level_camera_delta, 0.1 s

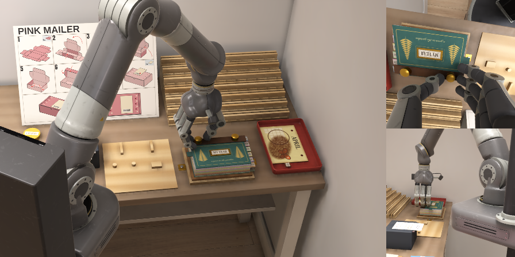R 97 1278 1350, 0 100 0, -97 0 -25, 27, tips 0 -26 176, 30 24 178, 0 24 178, -30 24 178. Base. Camera 1363, 4 68 73, 100 -6 0

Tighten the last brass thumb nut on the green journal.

R500501500500502500489t500505500i500496500m500495500r500495500 B500500500
